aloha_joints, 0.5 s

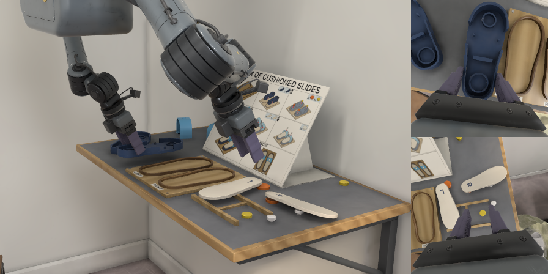R joints -26 63 -12 141 -44 -60 -78, 303 -282 960, 47 0 -88, 0 -100 0, 42. L joints 40 57 -124 129 42 -67 -108, 237 220 858, 44 2 -90, 4 -100 0, 71. Torso joints 540. Base. Camera -494 -1353 1361, 51 82 -26, 85 -53 1
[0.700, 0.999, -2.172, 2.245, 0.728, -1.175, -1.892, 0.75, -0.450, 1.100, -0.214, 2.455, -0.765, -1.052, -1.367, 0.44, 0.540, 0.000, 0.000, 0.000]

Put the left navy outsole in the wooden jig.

[0.657, 0.725, -2.025, 2.196, 0.744, -1.415, -1.971, 0.63, -0.450, 1.099, -0.215, 2.455, -0.766, -1.053, -1.368, 0.44, 0.540, 0.000, 0.000, 0.000]
